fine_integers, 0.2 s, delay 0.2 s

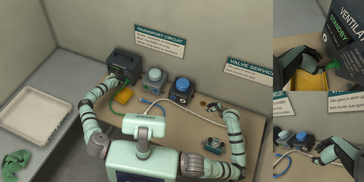R 461 -322 251, 15 74 -66, 93 -34 -17, 23, tips 13 22 104, 20 57 106, 5 57 105. L 691 294 89, 53 -57 -63, -20 -81 56, 23, tips 13 -22 104, 20 -57 105, 5 -58 105. Base. Camera -456 -94 1569, 59 14 -80, 19 -98 -3
46054,-32156,25102,-20316,-13091,-7673,2258,1272,2170,10448,1960,5701,10558,523,5675,10531,69059,29378,8911,23851,-222,7788,2325,1267,-2157,10432,2018,-5735,10533,525,-5751,10528,0,0,0

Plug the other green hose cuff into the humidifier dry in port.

45977,-32081,25156,-20323,-13094,-7677,2254,1293,2183,10466,1959,5723,10563,521,5695,10538,64581,28861,10985,23419,-3712,8063,2356,1306,-2097,10389,2027,-5753,10538,504,-5764,10498,-11,0,-1
